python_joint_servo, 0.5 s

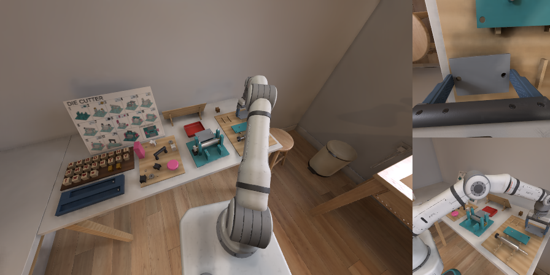R joints 23 59 56 0 66 -36, 716 -280 32, 0 0 -100, -22 97 0, 99. Torso joints 428. Base. Camera 1 135 657, 65 -13 -75, -19 -98 0
arm.servo_j([0.405, 1.023, 0.974, 0.003, 1.148, -0.632])
arm.gripper.move(0.099)
torso.move(0.428)
base.move(0.000, 0.000, 0.000)

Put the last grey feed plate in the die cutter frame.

arm.servo_j([0.402, 0.981, 0.990, 0.003, 1.174, -0.629])
arm.gripper.move(0.089)
